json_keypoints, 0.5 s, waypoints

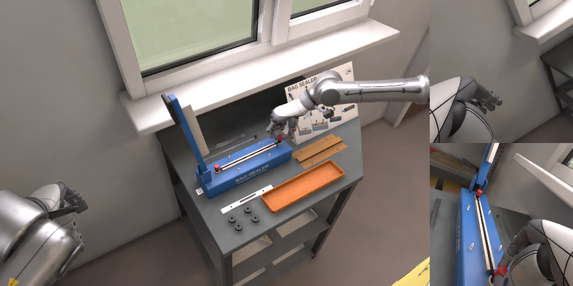R 619 -260 806, -4 13 -99, 60 80 8, 0, tips 18 38 121, 19 62 123, 7 47 71, -11 44 63. L 563 365 971, -1 -9 -100, -100 6 0, 104, tips 9 10 133, 25 -112 135, 6 -113 135, -11 -113 131. Base. Camera 152 238 1506, 60 -32 -73, -52 -85 -5
{"right": {"points": [623.9, -275.1, 925.3, 613.0, -268.0, 805.6, 624.9, -251.9, 807.1], "thumb": [17.7, 38.3, 121.3], "index": [19.0, 62.2, 123.2], "middle": [7.1, 47.0, 70.7], "ring": [-10.6, 44.4, 62.5]}, "left": {"points": [563.3, 375.8, 1090.6, 500.8, 368.7, 971.1, 624.3, 361.8, 971.0], "thumb": [8.8, 9.9, 133.1], "index": [24.9, -112.4, 134.9], "middle": [6.5, -112.6, 135.3], "ring": [-11.4, -113.2, 131.3]}, "base": [0.0, 0.0, 0.000]}

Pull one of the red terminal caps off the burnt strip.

{"right": {"points": [623.9, -273.6, 940.0, 612.2, -267.8, 820.3, 624.5, -251.1, 821.7], "thumb": [20.7, 68.2, 106.6], "index": [24.8, 34.3, 103.2], "middle": [7.0, 48.1, 67.7], "ring": [-10.6, 46.9, 60.4]}, "left": {"points": [561.0, 376.6, 1090.3, 500.3, 370.2, 969.9, 623.7, 362.5, 971.6], "middle": [6.5, -112.5, 135.3]}, "base": [0.2, -0.2, 0.000]}
